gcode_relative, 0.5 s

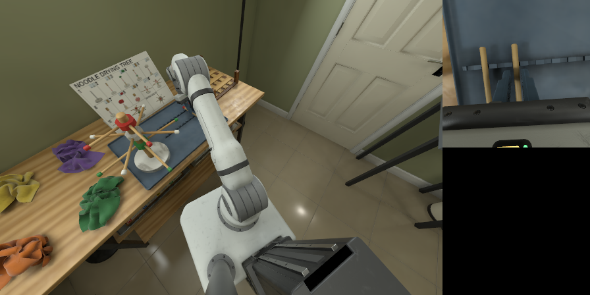R 679 -51 39, -32 -12 -94, -36 93 0, 16. Base. Camera -14 117 673, 48 -26 -84, -47 -88 0

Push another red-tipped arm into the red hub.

G91 G1 X-0.3 Y0.4 Z-12.0
